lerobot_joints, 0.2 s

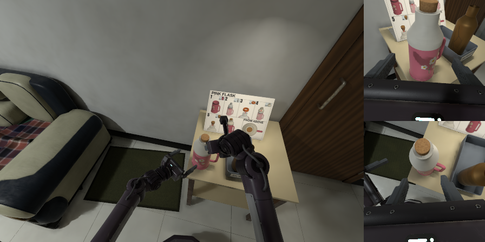R joints -3 0 -8 117 -25 -83 19, 499 -118 340, 49 13 -86, 26 -97 0, 62. L joints -6 6 -14 79 -30 0 -6, 508 2 199, 67 -67 -31, -70 -71 0, 110. Torso joints 915. Base. Camera 133 4 905, 67 4 -74, 5 -100 0
{"right_j1.pos": -3.2, "right_j2.pos": -0.1, "right_j3.pos": -8.1, "right_j4.pos": 117.4, "right_j5.pos": -25.4, "right_j6.pos": -83.5, "right_j7.pos": 18.7, "right_grip.pos": 56, "left_j1.pos": -6.2, "left_j2.pos": 5.6, "left_j3.pos": -13.8, "left_j4.pos": 79.1, "left_j5.pos": -30.1, "left_j6.pos": -0.4, "left_j7.pos": -5.9, "left_grip.pos": 100, "t1.pos": 915.4, "forward.pos": 0.0, "left.pos": 0.0, "turn_left.pos": 0.0}

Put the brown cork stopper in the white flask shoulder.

{"done": true}
